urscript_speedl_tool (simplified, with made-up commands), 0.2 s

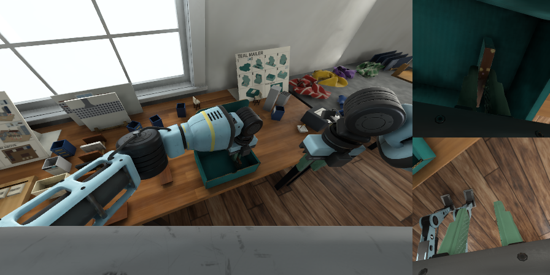R 307 374 200, 1 100 -1, 100 -1 0, 34. L 129 507 315, 0 100 -1, 94 1 35, 10. Base. Head 0 50. Camera 1360, 0 77 64, 100 0 0

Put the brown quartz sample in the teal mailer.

right: speedl(in_tool([0.000, 0.000, 0.000, 0.00, 0.00, 0.00]), a=5)
right: rq_move(176)
left: speedl(in_tool([-0.001, -0.003, 0.031, 0.01, 0.00, -0.01]), a=5)
left: rq_move(203)
set_base([0.000, 0.000, 0.00])
set_head([0.00, 0.00])
